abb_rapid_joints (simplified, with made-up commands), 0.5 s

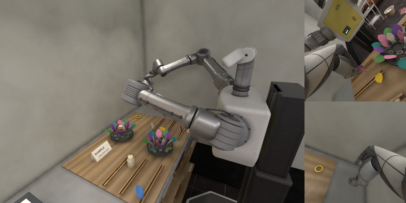R joints 113 74 -113 104 76 -56 73, 725 -361 252, 0 0 -100, 96 -26 0, 34, tips 13 16 134, 16 86 135, 7 48 80, -11 44 71. L joints 104 22 -102 72 -21 87 42, 463 -119 171, -16 -25 -96, 98 -12 -13, 0, tips 17 -41 134, 18 -57 136, 7 -48 70, -11 -45 62. Torso joints 628. Base. Camera 101 726 641, 44 -81 -38, -88 -47 -3
T_ROB_R: MoveAbsJ [112.9,74.5,-113.2,103.8,76.4,-55.6,73.2], v10, fine, tool0;
T_ROB_R: g_MoveTo 34.0;
T_ROB_R: Set_thumb [13.0,16.4,134.0];
T_ROB_R: Set_index [15.9,85.6,135.4];
T_ROB_R: Set_middle [6.8,47.6,79.8];
T_ROB_R: Set_ring [-10.6,43.7,71.1];
T_ROB_L: MoveAbsJ [104.0,21.9,-102.3,72.4,-21.3,86.7,42.0], v10, fine, tool0;
T_ROB_L: g_MoveTo 0.0;
T_ROB_L: Set_thumb [17.0,-41.0,134.4];
T_ROB_L: Set_index [17.7,-56.9,135.8];
T_ROB_L: Set_middle [7.0,-48.0,69.7];
T_ROB_L: Set_ring [-11.4,-45.2,62.1];
Set_torso [628.0];
Set_base [0.0,0.0,0.0];

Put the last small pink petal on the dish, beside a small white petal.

T_ROB_R: MoveAbsJ [112.8,74.5,-113.2,103.7,76.4,-55.5,73.1], v10, fine, tool0;
T_ROB_R: g_MoveTo 33.7;
T_ROB_R: Set_thumb [12.6,16.1,133.7];
T_ROB_R: Set_index [15.6,85.2,134.7];
T_ROB_R: Set_middle [6.8,47.5,79.2];
T_ROB_R: Set_ring [-10.6,43.7,71.2];
T_ROB_L: MoveAbsJ [103.0,32.8,-105.2,82.0,-32.6,96.0,25.7], v300, fine, tool0;
T_ROB_L: Set_thumb [18.0,-48.4,132.2];
T_ROB_L: Set_index [18.8,-48.6,133.0];
T_ROB_L: Set_middle [7.0,-48.0,70.3];
T_ROB_L: Set_ring [-11.5,-45.2,62.0];
Set_base [0.1,0.0,0.0];
